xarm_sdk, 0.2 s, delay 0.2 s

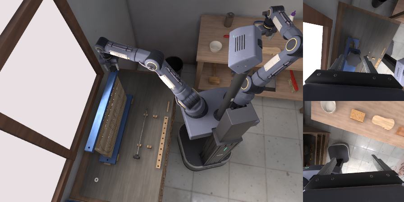R 355 -371 400, 0 0 -100, 0 -100 0, 110. L 367 633 424, 0 0 -100, -20 -98 0, 60. Base. Camera -492 437 1517, 46 0 -89, -19 -98 -9
right.set_servo_cartesian([355.0, -370.6, 400.1, -180.0, 0.1, 0.0])
right.set_gripper_position(850)
left.set_servo_cartesian([366.5, 633.3, 423.9, 179.9, -0.1, -11.8])
left.set_gripper_position(466)
base.move(0.0, 0.0, 0.0)

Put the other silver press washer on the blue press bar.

right.set_servo_cartesian([355.0, -370.7, 400.2, -180.0, 0.1, 0.0])
left.set_servo_cartesian([366.4, 633.5, 456.1, 179.9, 0.0, -11.8])
